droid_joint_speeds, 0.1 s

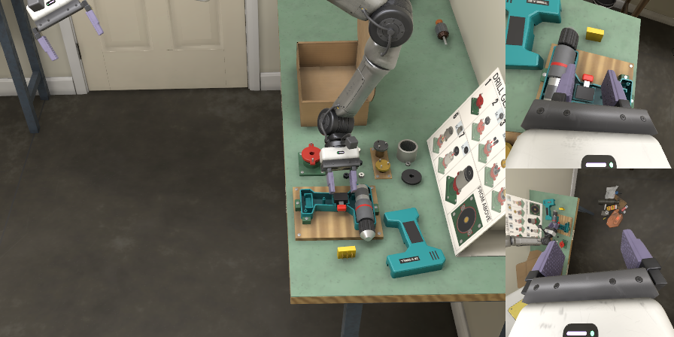R joints 73 30 -59 130 73 -82 -124, 410 -7 606, 26 57 -78, 65 -70 -30, 94. L joints -20 64 -64 90 -62 -62 -29, 162 513 95, 77 33 -55, 40 -92 0, 45. Torso joints 623. Base. Camera 1435 746 1453, -66 -25 -71, -32 95 -3

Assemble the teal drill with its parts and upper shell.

[0.00, -0.01, 0.00, 0.00, -0.01, 0.00, 0.00, 0.00, 0.07, 0.00, 0.21, 0.19, 0.76, -0.14, -0.27, 0.53, 0.000, 0.000, 0.000, 0.00]
